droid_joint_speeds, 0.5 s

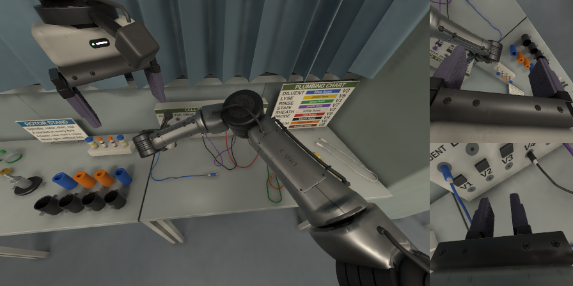R joints 102 16 -122 76 57 -91 -56, 689 -207 156, 47 -69 -55, -84 -54 -5, 27. L joints 137 -1 -106 64 139 -98 62, 471 -76 477, 0 0 -100, 0 100 0, 94. Torso joints 257. Base. Camera 220 -51 606, 51 -44 -74, -65 -76 0

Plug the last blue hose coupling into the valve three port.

[-0.12, 0.08, 0.13, 0.17, 0.33, -0.45, 0.58, 0.71, 0.00, 0.00, 0.00, -0.01, 0.00, 0.00, 0.00, 0.00, -0.001, 0.000, 0.000, 0.000]
